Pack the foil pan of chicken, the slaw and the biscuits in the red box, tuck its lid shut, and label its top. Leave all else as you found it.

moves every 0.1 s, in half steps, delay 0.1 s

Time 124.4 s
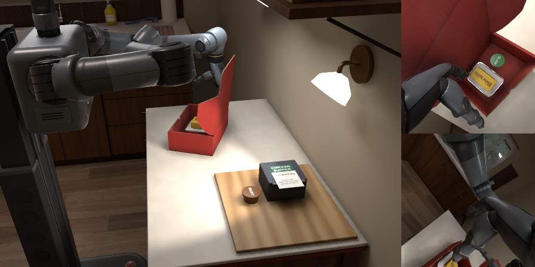C530 R452618575515594530465477591096t517487622i529602625m506607625r487540566e484570454 L505648597450579535430439538096t517513622i529394623m506393625r487460567e432607626

hold
hold
hold
hold
hold
hold
hold
hold
hold
hold
hold
hold
hold
Lm500501500
hold
hold
Lm500499500
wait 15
Lm500500499
hold
hold
hold
Lm500498500
hold
hold
hold
hold
hold
hold
hold
hold
hold
hold
hold
R523496479496504494500t500506502i500501500m500499500 L480488524497512497500t500496501i500504501m500504500
R549494457491508490500t500509502i500497500m500493500 L456474552494526493500t500491502i499507502m500503501
R556492449488510487500t500510502m500488500 L450466562493534491500i499509501m500506500
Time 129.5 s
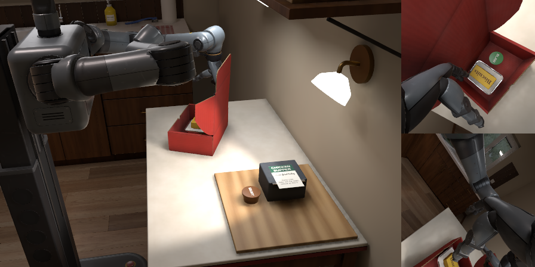C530 R457618572518594528466479592096t517489622i529602625m506606625r487540566e483569452 L502646601454581537432441543096t517511622i529396624m506394624r487460567e430606628

R552494449488510487500i500496500m500488500 L460464564491538490500t500492501m500505500
R545496457491508490500t500504500i500496500m500495500 L479464560491542490500i500504500
R536498463492506493500t500503500i500496500m500495500e486472471 L496464554491546490500t500496500i500504500m500505500
R533500466491504495500t500503500i500496500e487478478 L508464550491546490500t499497500m500505500
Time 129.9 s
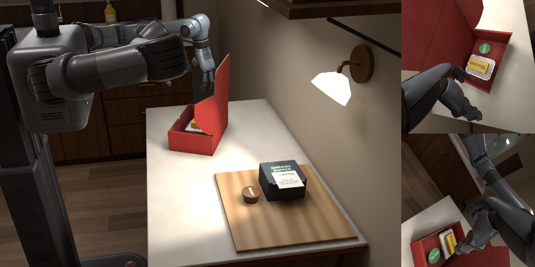C530 R467617562527594519471489595081t517498624i528596625m506595625r487540566e480563443 L496639614473586543444450566083t517502624i528404625m506400624r487460567e415599636

R529500470493504495500t500503500i500496500m500496500e490486477 L513466548489546489500t499496500i500504500m500505500
R524498471494504493500t500503500i500496500 L517466545490546487500i500503500m500505500
R523498468494506493500t500503500i500496500m500497500 L519466546492546488500t500496500i500504500m500505500
R525500469493506495500t500503500i500496500 L519468544492546488500m500505500
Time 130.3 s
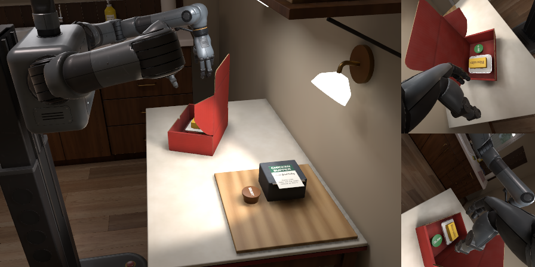C530 R473617555532594514473495596073t517502624i528591625m506591625r487540566e478559437 L500631625497591542467460585074t516498624i528409625m506406624r487460567e411595638

R527502470493504495500t500501500i500501500m500499500 L522470538492546488500i500501500m500501500
R527502470494504493500t500507500i500498500m500496500r500500499 L522472532492548488500t500492500i500504500m500504500r500500498
R525502469494506493500t500503500i500497500m500497500r500500501 L521474528490548487500t500497500m500505500r500501500
R524500473494506493500t500503500 L523478518490546487500t500497500i500502500m500503500r500501500
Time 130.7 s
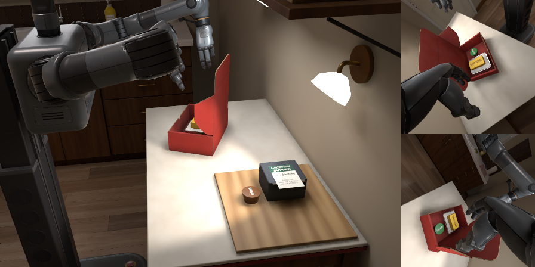C530 R480617548537593508477500597066t517506624i527589625m506588625r487540566e475557432 L505625633519593532497468595065t517493624i527412625m506410624r487460566e414594637

R524500477495504496500i500500499m500499500r500500501 L524482509492546488500i500501500m500502500r500500501
R522502481495504496500t500506500i500498500m500496500r500500499 L525486503492546488500t500499500i500501500m500501500
R522504481494504493500t500500499m500499500r500500499 L527490496492546488500t500494500i500503500m500503500r500499499
R520504482494504493500t500501500m500499500 L528494487492546488500t500499500i500501500m500501500r500499500e540492486
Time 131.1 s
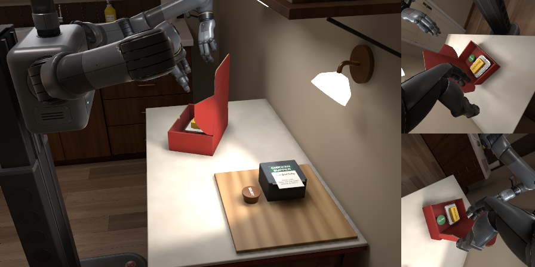C530 R485618542541591503481505598060t517509624i527587625m506584625r487540566e473557429 L511621634536592515527474593061t517491624i527414625m506413624r487460566e421595635

R519504484495506496500t500504500i500495500m500497500r500500498 L529496481492546488500t500494500i500503500m500503500r500500499e537482487
R521504485496506494500t500501500i500499500m500500499r500500501 L528496479492546488500t500502500i500501500m500501500r500500501e536478486
R523504485494504493500i500499500m500499500r500500501 L528496477492546488500t500501500i500500499e539476483
R522506487494504493500m500501500 L530498477492546488500t500503500i500500499e541480477
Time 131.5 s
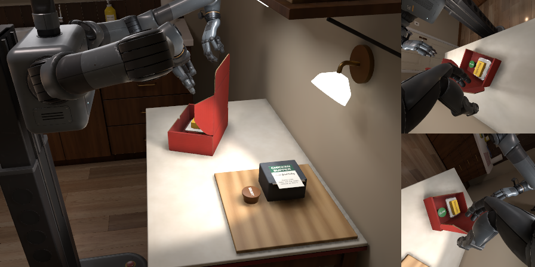C530 R490619539545589498485510598055t517511624i527583625m506583624r487540566e472556428 L518620629546589494556476579055t517488624i527417625m506416625r487460566e429592631

R520506488494504493500 L530498479492544488500i500500501e542478475
R512504492 L518498486494528493500i500500501
R503500497498502499500 L506498496499508497500
hold
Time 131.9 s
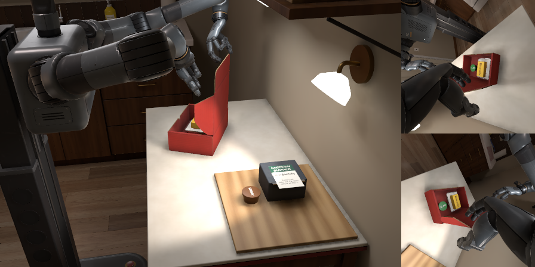C530 R493620536547588494487514598057t517510624i527584625m506584625r487540567e472556428 L523620625548585477573476564057t517490624i527416625m506416625r487459567e438587627

R497498501
hold
L500500500
R507510509503502503500t500502500i500499500m500499500 L503508486500500504500t500499500m500501500
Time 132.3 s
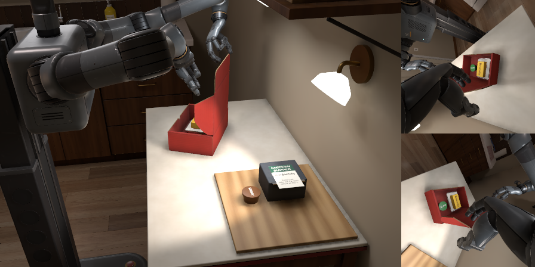C530 R493620537547588493488514598057t517510624i527584625m506584625r487540567e472556428 L523620625548585478573475564057t517490624i527416625m506416625r487459567e437588627

R517526528509506510500t500507500i500497500m500497500r500500499 L511524461501502509500t500493500i500503500m500504500r500500499
R520540536512508513500t500505500i500495500m500495500r500500501e522528526 L516540453501504513500t500496500i500504500m500505500r500501500
R519550529509508510500t500503500i500499500m500498500r500500499 L515550461499504513500t500496500
R511550517507504505500t500507499i500496499m500496499r500500498 L508550475498504510500t500496500i500505500m500505500
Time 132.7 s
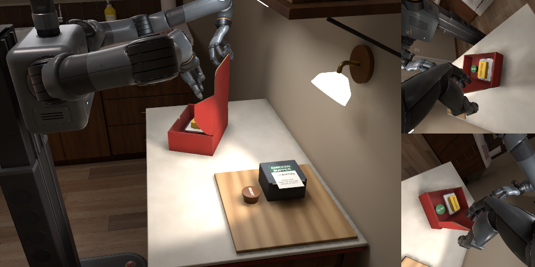C530 R496626542541591497492507599049t517515624i527580625m506580625r487540567e476560432 L525626618542588477576480562050t517486624i527419625m506420625r487460566e441589624

R501548509506502502500t500504500i500496500m500496500r500501500 L500548489497502507500i500505500m500505500
R497542503i500495500m500495500r500500501 L497540497498502506500t500496500i499506500m500505500
R498536499t500503500i500496500m500496500 L497534501499502504500t500496500i499506500m500505500r500499500
R498526499t500503500i500495500m500495500 L500524500497502503500t500496500i499506500m500505500
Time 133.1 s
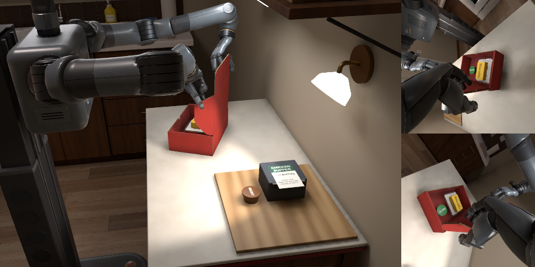C530 R497636544539592499493504600040t517519623i526576625m506576624r487541566e478568434 L525636615536590475578486561040t517482624i526425625m506425625r487460567e445593620

R498516499t500503500i500495500m500495500 L500516500t500496500m500504500
R500508500t500508500i499491500m500491500 L500508500t500491500i499508500m500508500
R500504500t500501500i500499500m500499500 L497504501t500488500m500512500
R498502499500498500500t500506499i500497499m500498499r500500498 L497502501t500488500i499507500m500512500
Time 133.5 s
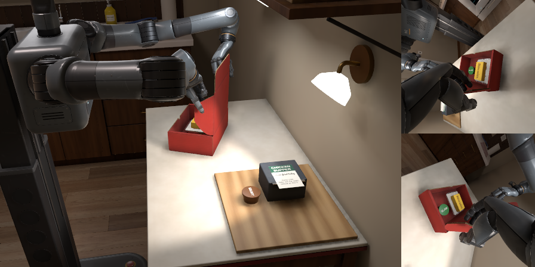C530 R497639544539592499493504600027t517525623i525569625m506568624r487540567e479571434 L525639615535590473578487561026t517475624i525433625m506432625r487459567e446594619

Rt500502500i500496500m500497500r500500499 Lt500495500i499507500m500501500
Rt500503500i500496500r500500501 L500500500499498502500t500495499i499507499m500497499
Rt500502501i500497501r500500501 Li500503499m500503499
Rt500503500i500496500m500496500 L499500497499496502500t501491497i500504498m500509498r500500497
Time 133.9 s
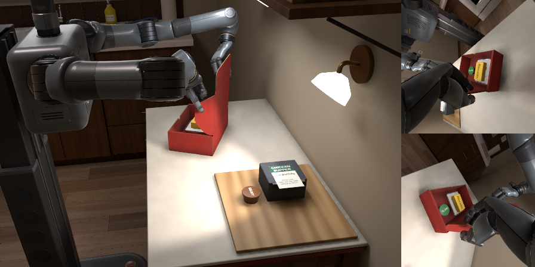C530 R497640544539592499492504600022t517527623i525565625m506565624r487540566e479571434 L525640615535590473578488562011t517466624i525441625m506436624r487459567e446595619

R500500500500502500500t500504500i500495500m500495500 L494498498501492503500t501487496i500505498m500511497
R497500501t500505500i499494500 L492498499500488504500t501489496m500509497r500500497
Ri500495500m500495500 L493500497499488504500t501487495i500505498m500511495r500500497
R499500504500502500500t500504500i499495500m500495500 L491500496497486503500r500500497
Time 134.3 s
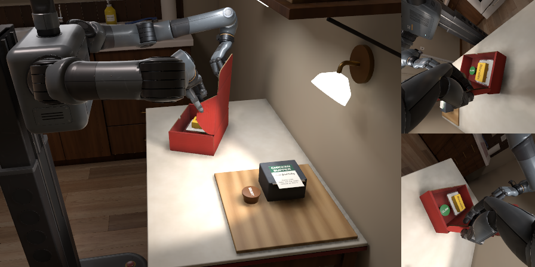C530 R496640544539592499493504600012t517532624i525560625m506561624r487540567e479571434 L524640615534591476574490566001t517460622i524445623m506440625r487459564e444595620

R497500503501504498500t500504500i499494500m500495500 L489500496497484503500i500505499r500500497
R494500504501504498500t500505500i499494500m500495500 L485500494497482503500m500510496r500500497
R495502509503506499500t500505500m500495500 L483500493497480503500i500505498e466504526
R496502509503508499500t500503499i500497499m500499499 L484502492494480504500t501489496m500510496r500499497e465502523
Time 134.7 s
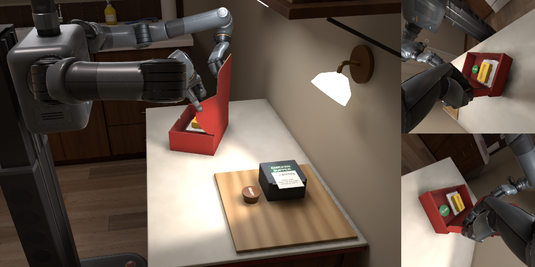C530 R496640545540592498496504600003t517535624i524554625m506556625r487540567e479572434 L521640614535591478565493575000t517460622i524445623m506442624r487459560e439597624

R496500509503508499500t501509497i500496498m500496498r500500498 L485502490494480504500
R500500511503510499500t501516494i499493497m500494496r500500497 L486502486496480505500t501490497i500504499m500508497r500499498
R502500516504514500500t502518493i499492497m500492496 L487502484496480505500t500493498i500502499m500505497r500499499
R501500520506518500500i499491497m500491496r500500497 L488502482494480504500i500503499m500505498r500499499
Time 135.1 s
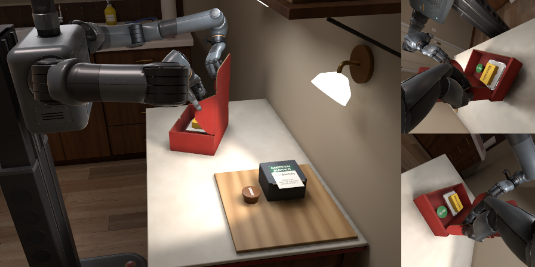C530 R495640548540592497504501600000t517537623i524552624m506554624r487540565e480575436 L518640611535592481553498585000t517460622i524445623m506444624r487458557e432598629

R503500520508518501500i499491496r500500497 L490502481494482504500t501490497i500504499
R503500520507516503500i499490496 L491502479495482507500t501488496i500506498m500505498
R504500519506516502500m500493497r500500497e507506520 L492502477495482507500
R503500514504514500500e506506517 L492502482496486505500t501487495i499508497m500506497
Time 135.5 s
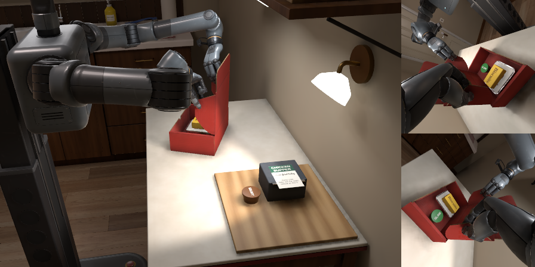C530 R496640552538593497517496598000t518538623i524552625m506552624r487540561e482580440 L515640608534592482540503592000t517460622i524444624m506446624r486457557e426599632

R502500507 Lm500505498
Rt501516494m500495497r500501497 Lm500504498
hold
L500502496
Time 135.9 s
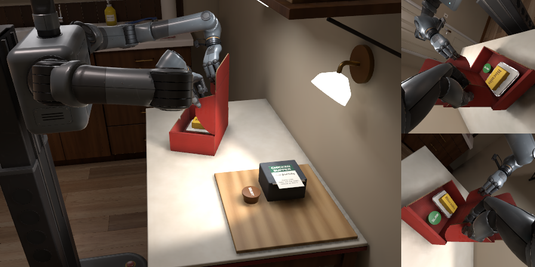C530 R496640554538592496522495597000t518538623i524552625m506552624r487541558e482581443 L515640606533593483535505593000t517460622i524444624m506447623r486457557e424599633

R490504503498500495500 L490508498498500493500
R474516507494500483500r500501499 L473516504494500483500
R461526511491500473500 L461526511490502475500
R458530514491500469500 L456532513492502471500
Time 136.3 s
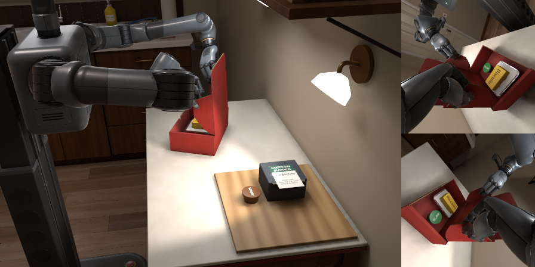C530 R492642554546589494521496598000t518538623i524552625m506552624r487542557e483582445 L511641607541589481535504593000t517460622i524444624m506447623r486457557e418600635

R461534513492500467500 L459536512492502471500t500488496i499510496m500503499e418498517
R461538511492500467500 L460542508491502469500
R464542510490500466500 L462546509491502469500
R466546510490498466500 L464552510491502469500
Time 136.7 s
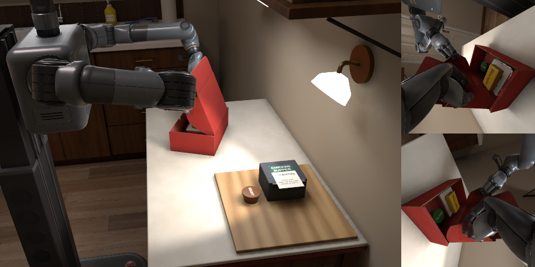C530 R484649557567574488521497598000t518538623i524552625m506552624r486542556e484588457 L503647609561575475536502593000t517460622i524444624m506447623r486457557e401600639

R470548510490498466500e489528571 L469554507491502469500
R475550510490500466500e484530573 L473556504491502469500
R480548507491500469500e481532566 L477556504493502469500
R483544504492500471500e478532556 L482554502494500472500e463566475
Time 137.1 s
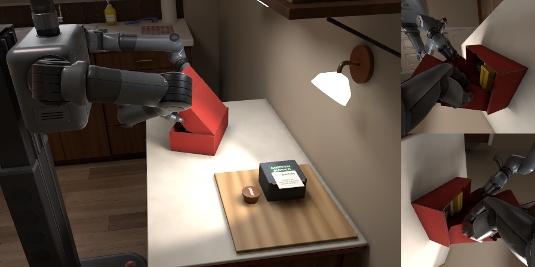C530 R478659559584552483520499598000t518538623i524552625m506552623r486542556e482596473 L496657611577557470537499593000t517460622i524444624m506447623r486457557e388605638

R486542503493500474500 L486552499493500474500e469578464
R488542504493500474500e473540541 L487554499492502476500e477580459
R490532505495498479500t500516494i499488495m500496498r500501500e477538525 L490542498495502481500t501493498i500505498m500501500e488562465
R495514502 L494526498t501500500i500499500m500501500
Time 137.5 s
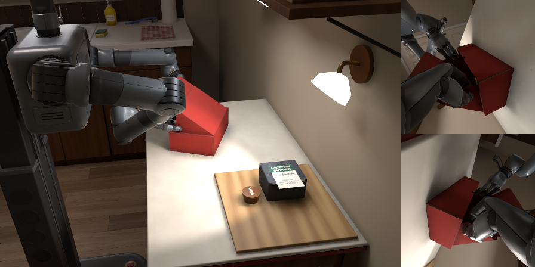C530 R475668559593533481520500598000t518538623i524553625m506552623r486542556e476604484 L494665612586539468536497593000t516461622i524444624m506447623r486457557e381620631

R500502500498500499500 Lt501501500m500499500
Lt501501499i500498500m500498499
L501502498t501500499i500497500m500497500
Lt501501499i500496500m500496500
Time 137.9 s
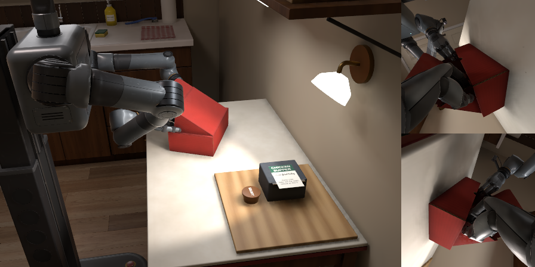C530 R475668559593530481520501598000t517538623i524553625m506552623r486543556e475606485 L493667612587537467536497593003t515464623i524443624m506446623r486457557e380624629

Lt501505500i501494500m500492501r500501504
Lt501507501i500495501m500492501r500502506
Lt502506501r500503507
Lt502504501i500498501r500501505
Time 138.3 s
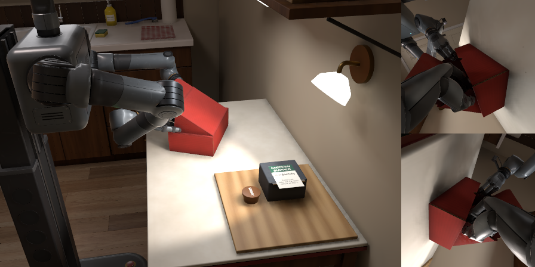C530 R475668559593531481520501598000t517538623i524553625m506552623r486543556e475606485 L493667612587537467536497593017t516471623i525437624m506438624r487459561e380624629

L490490503t501504500i500498500m500497500r500500504e487504495
Rm500497499 L470474510t500501500i500498500e468506490
R500500500 L466462527499498502500t499503500i501494500m500494500r500500502
L481458548500494504500t499503500i501494500m500494500
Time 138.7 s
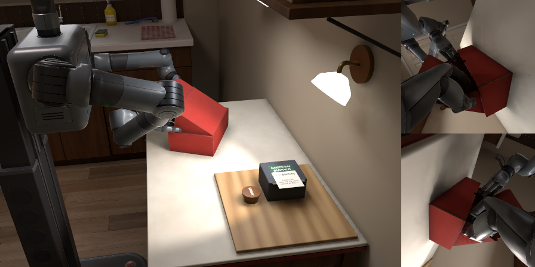C530 R475668559593531481520501598000t517538623i524553625m506552623r486543556e475606485 L489664613587537468536497593023t517474624i525435625m506434624r487460566e377624628

L508460568503490510500t500504500i501494500m500494500
L535464580505486515500t500509500i501491500m500491500
L560460566507478520500t500504500i500496500m500498500e549460530
L581456529509472527500t500508500i501493500m500493500e554450532
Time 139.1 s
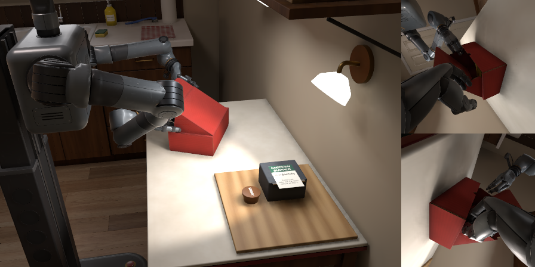C530 R475668559593531481520501598000t517538623i524552625m506552624r486543556e475606485 L492655629586546477528497596038t517480624i526426625m506425624r487460566e378619631

L595454498511468532500t500503500i500498500m500498500e564444529
L601452484513464533500t500508500i501493500m500492500e574444525
L596456479513464533500t500503500i500497500m500497500e580448516
L587462474511464532500t500508500i501492500m500493500e585454507
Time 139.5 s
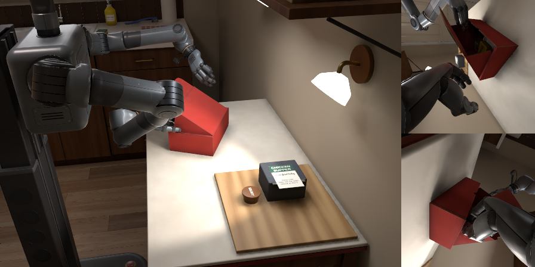C530 R475668559593531481520501598000t517538623i524552625m506552624r486543556e475606485 L513646629575566501505493600050t517486624i527420625m506420624r487460566e392608637

L575468467511464532500t500503500i500497500m500498500
Rt502516494i499487494 L557476458511466532500t500508500i501493500m500493500
L542486448511466532500t500503500i500497500m500497500
L528496440513466533500t500508500i501492500m500492500
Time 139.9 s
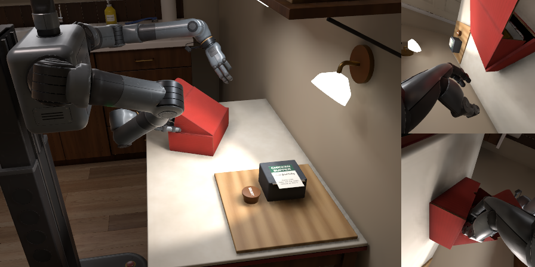C530 R475668559593531481520501598000t517538623i524552625m506552624r486543556e475606485 L526640622552582523482484597062t517493624i527414625m506414624r487460566e410600637

L515502435513464533500t500503500i500497500m500496500
L503508431511464532500t500508500i501492500m500492500
L495514425511466532500t500504500i500497500m500496500
L489516423511466532500t500508500i501492500m500492500
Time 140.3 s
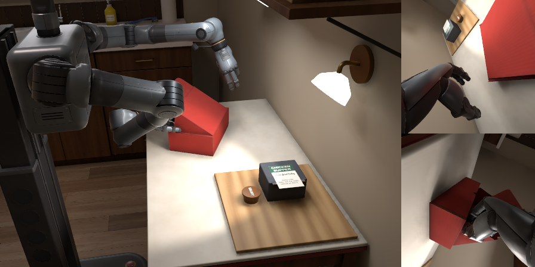C530 R475668559593531481520501598000t517538623i524552625m506552624r486543556e475606485 L528642608522588541463468587076t517500624i528407625m506407624r487460566e425599632

L487518424512466530500t500504500i500496500m500496500
L487520424512466530500t500508499i500495500m500492500
L487520424511466532500t500504499i500496500m500496500
L488520427511466532500t501507498i501494499m500492500
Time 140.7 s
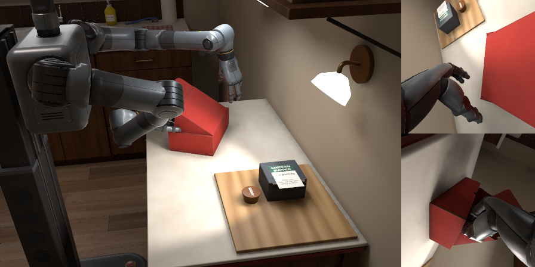C530 R475668559593531481520501598000t517538623i524552625m506552624r486543556e475606485 L524646592488585551452450573091t516507623i528400625m506400625r487460566e438601624

L490516443510474525500i501494499
L496508473504488512500
L498502495
L497500501500500500500t500501500i500499500
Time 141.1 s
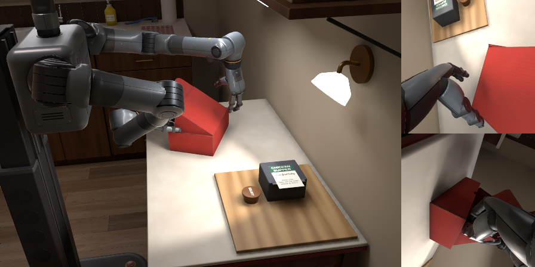C530 R475668559593531481520501598000t517538623i524552625m506552624r486543556e475606485 L521648582468579552450439562096t517512622i529394623m506393625r487460566e448602614

L499500502
hold
hold
Le500490504
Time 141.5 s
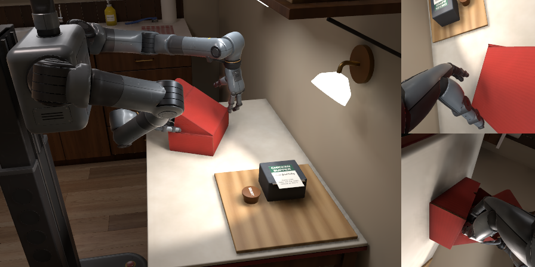C530 R475668559593531481520501598000t517538623i524552625m506552624r486543556e475606485 L521648582468579552450439562096t517513622i529394623m506393625r487460566e448602614

Le503468510
Le504450512
L501498503498498499500e504440512
L501500503e503438510
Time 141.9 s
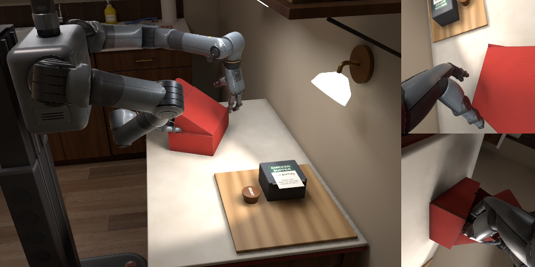C530 R475668559593531481520501598000t517538623i524552625m506552624r486543556e475606485 L521648582468579552451439562096t517513622i529394623m506393625r487460566e449596615

Ri499487494m500498499 L501500503e506444502
Le504444500
Re500502500 L501498503e506440496
Le505442491
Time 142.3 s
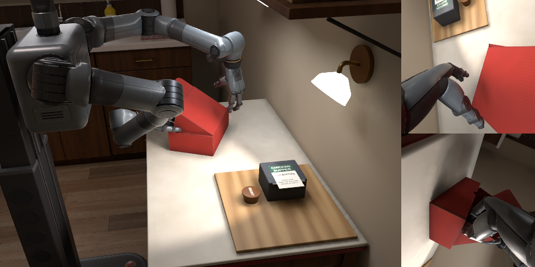C530 R475668559593530481520501598000t517538623i524552625m506552624r486543556e475606485 L521649582467579551450439562096t517513622i529394623m506393625r487460566e450582616

Le504450491
hold
hold
hold
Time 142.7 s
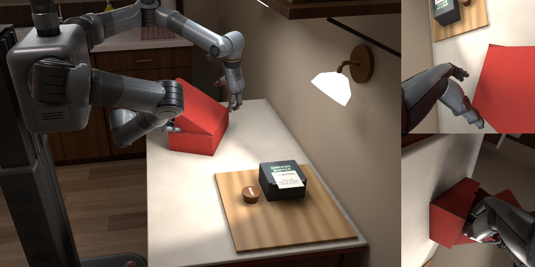C530 R475668559593531481520501598000t517538623i524552625m506552624r486543556e475606485 L521648582467580551450440562096t517513622i529394623m506393625r487460566e451573615

L502500501
hold
L497510497
L488536491500502500500
L480558486e499516502
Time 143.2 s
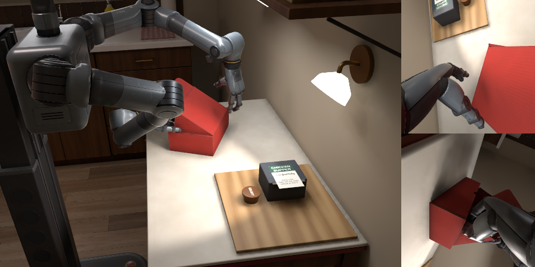C530 R475668559593531481520501598000t517538623i524552625m506552624r486543556e475606485 L521650582468580551450440562096t517513622i529394623m506393625r487460566e451573615

L476566484498504499500e499520504
L477558487495504496500e491520512
L475546497490502492500e477514525
Rt501509497i499492497m500499500 L478530502487502490500e474510528
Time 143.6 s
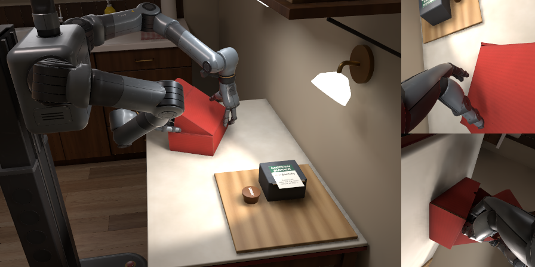C530 R475668559593531481520501598000t517538623i524552625m506552624r486543556e475606485 L516663578470581550451442565096t517513622i529394623m506393625r487460566e450578616

Rt500502500i500499500 L488514504e483500517
Rt500499500i500501500m500501500 Le493500506
Rt500499500i500501500m500502500
Rt500499500i500502500m500503500
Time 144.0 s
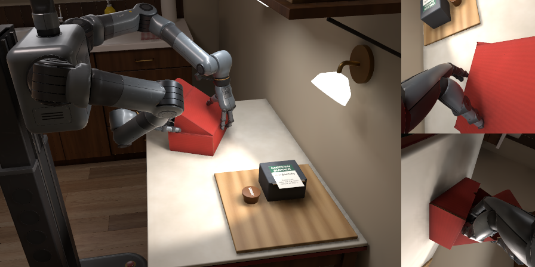C530 R475668560593531481520501598001t517536623i524553625m506553624r486543556e475606485 L513666579474585546449447568096t517513622i529394623m506393625r487460566e446579620

Rt500498500i500503500m500503500
Rt500493500i501510500m500509500r500499503
Rt500491500i501510500r500498506
Rt501491500m500507501r500497506
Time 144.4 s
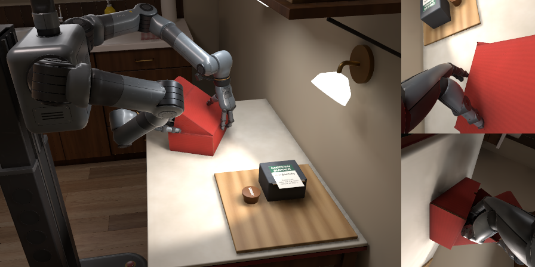C530 R475668559593531481520501598011t517531624i525559625m506559624r486543558e475606485 L514666579473585546450447568096t517513622i529394623m506393625r487460566e446579620

Rt500498500r500498507
R491494501501500503500t500499500i500503500m500504501e500508496
R469482509502498505500t500495500i501508500m500509500e496524488
R454470503504496512500t500498500i500504500m500505500r500500502e498520482 Lt500499500
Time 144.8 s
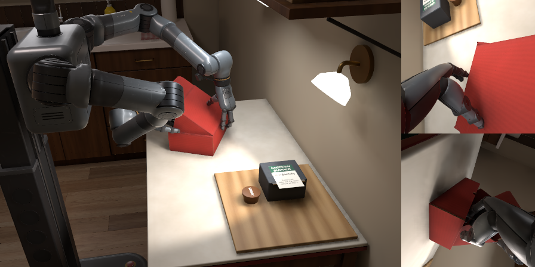C530 R473668560593532481520501598023t517526624i525566625m506565625r487540565e475606485 L514666579473585546450447568096t517513622i529394623m506393625r487460566e446579620

R456468476504492523500t500493500i501508500m500508500
R466468448503490531500t500489500i501510500m500510500
R481462433503492536500t500484500i501515500m500515500
R498450435503500536500t500482500i502517500m500517500
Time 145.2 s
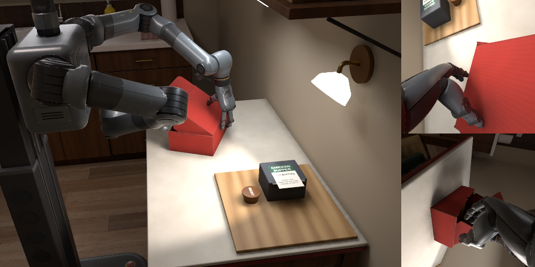C530 R464661553586550488513501599043t517517624i526576625m506576625r487540567e478607476 L513666579473585546450447568096t517513622i529394623m506393625r487460566e446579620

R514434454505514532500t500482500i502518500m500518500e518464426
R521420478504524529500t500482500i502518500m500518500e512468453
R526414499504524527500t500484498i501513499m500517500
R523420518509518527500m500512499
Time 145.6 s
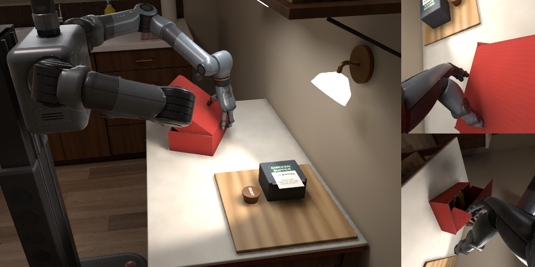C530 R467646545570570482523502597088t517494624i528599625m506598625r487540567e482599459 L514666579473585546450447568096t517513621i529394623m506393625r487460566e447579620

R516434543514508529500i500505498
R508448563518496531500
R500466577521486528500i500503499
R496478582525480525500
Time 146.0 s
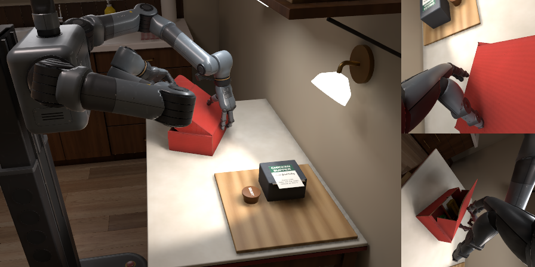C530 R469633555551585489526497597096t517488622i529606623m506607624r487540567e482598457 L514666579473584546450447568096t517513621i529394623m506393625r487460566e447579619

R496484582525478525500e496514509 Lt500499500
R496484582525476525500e496512516 Lt501498500
R495486584525476525500 Lt501497500
R497490569522480521500 Lt501496501
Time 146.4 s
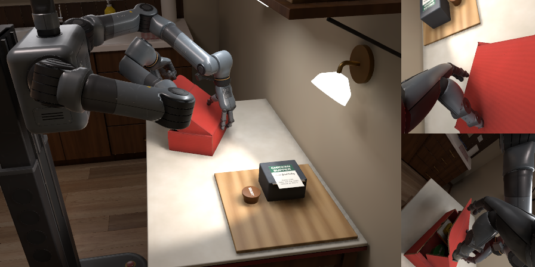C530 R468629574534593512511483598096t517488622i529606623m506607624r487540567e482601460 L514666579473584546450447568096t517513621i529394623m506393625r487460566e447579619

R498496538 Lt501496501
R498500510 Lt501496501
hold
hold
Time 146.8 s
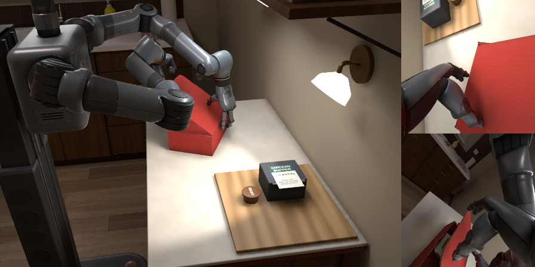C530 R467628582526594521506477597096t517488622i529606623m506607624r487540567e481603463 L514666579473584547450447568096t517511621i529394623m506393625r487460566e447579619

hold
hold
Lt502498501
R499500502
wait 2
